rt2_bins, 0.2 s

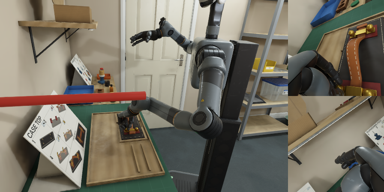R 461 -119 1330, 35 85 -40, 91 -40 -5, 96, tips 17 -13 122, 29 106 123, 6 107 125, -18 107 121. L 454 184 877, -1 1 -100, -89 46 1, 8, tips 17 -35 124, 25 -59 125, 6 -60 125, -13 -40 67. Base. Camera 218 1036 1440, 15 -91 -38, -98 -19 5

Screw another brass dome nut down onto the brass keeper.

0 128 128 128 128 128 128 0 128 128 128 128 128 128 128 128 128 128 128 128 128 128 126 128 128 97 255 128 128 127 129 128 128 128 127 128 128 128 128 128 128 128
